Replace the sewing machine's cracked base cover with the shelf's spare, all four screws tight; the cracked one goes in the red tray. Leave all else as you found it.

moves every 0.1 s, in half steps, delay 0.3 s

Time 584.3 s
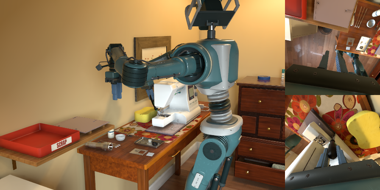C512 R512608730532595498435523572025e563529725 L468572575500600500549500587023e490533505

R500504502464396501500
R502504502464396501500e504504502
R502504502462394503500
R502504502462394503500
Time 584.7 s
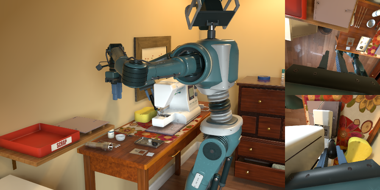C512 R512608730532595499405532498025e564531725 L468572575500600500549500587023e490533505

R502504500464396501500
R502504500464396501500
R502504502464394501500
R502504502464394501500e504502502
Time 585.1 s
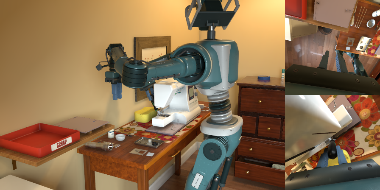C512 R512608730532595499437520425025e565532726 L468572575500600500549500587023e490534505

R502504502464396501500
R500504502464396501500
R500504502462394501500
R500504502462394501500
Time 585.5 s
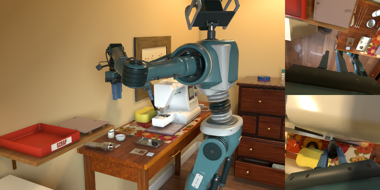C512 R512608730532595499510495401025e565533726 L468572575500600500549500587023e490534505

R502504500464396503500
R502504500464396503500
R500504500464396501500e502502500
R500504502464396501500
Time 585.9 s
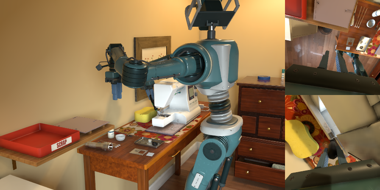C512 R512608730532595499576473441025e566534726 L468572575500600500549500587023e490534505

R500504500464394501500
R500504500462394501500
R500504502462396501500
R500504500464396501500
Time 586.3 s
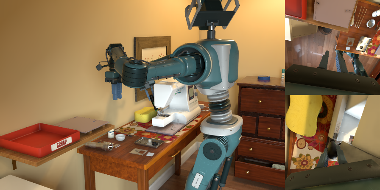C512 R512608730532595499594468509025e566534726 L468572575500600500549500587023e490534505

R500504500464396503500
R500504500466402503500e504500502
R500500500478438502500
R500496500494484501500
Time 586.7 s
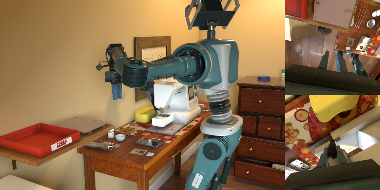C512 R512608730532595499549484586025e566536726 L468572575500600500549500587023e490534505

R500496502514540501500
R500496502528582499500
R500498500534600499500
R500498500536604499500
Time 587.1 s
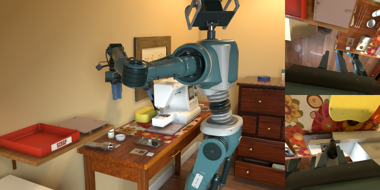C512 R512608730532595499537489592025e566536726 L468572575500600500549500587023e490534505

R500500500536604499500e500490500
R500500500536604499500
R500498500536604497500
R502498500534604499500
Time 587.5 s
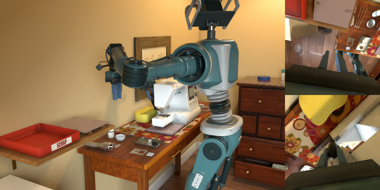C512 R512608730531595498589471535025e567534727 L468572575500600500549500587023e490534505

R502500500536604499500
R502500500536604499500
R500500500536604497500
R500500500536604499500e494490499
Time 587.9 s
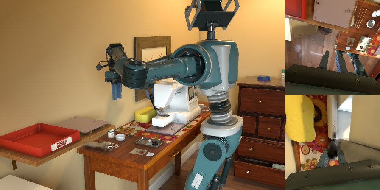C512 R512608730531595498584471455025e567534727 L468572575500600500549500587023e490534505

R500500500536604499500
R500498500536604499500
R500500500536604497500
R500498500536602497500
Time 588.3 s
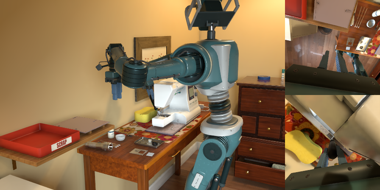C512 R512608730531595498525490404025e566532726 L468572575500600500549500587023e490534505

R500498500536602499500
R500500500536604499500
R502500500536604497500e496490496
R500500500536604497500
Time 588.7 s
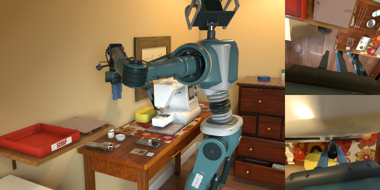C512 R512608730531595498450515415025e566532726 L468572575500600500549500587023e490534505

R500498500536604499500
R500500500538604497500
R500500500536604497500
R500500500536604497500
